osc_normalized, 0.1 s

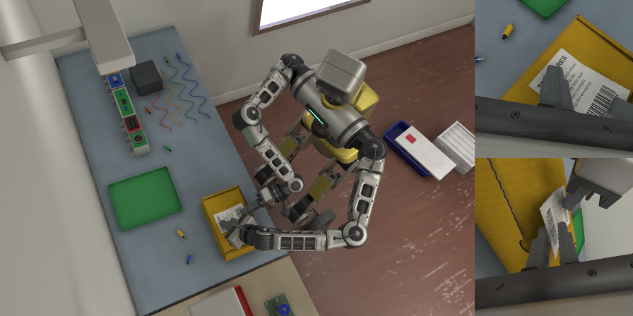R 486 91 102, 88 -20 -43, 42 -10 90, 13. L 573 82 96, 20 -74 -64, -97 -26 0, 0. Base. Camera 921 477 1575, -33 -35 -88, -80 60 6

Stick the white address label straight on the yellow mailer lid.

[-0.006, 0.002, 0.006, 0.000, 0.000, 0.000, 0.76, 0.000, 0.000, 0.000, 0.000, 0.000, 0.000, 1.00, 0.000, 0.000, 0.000]
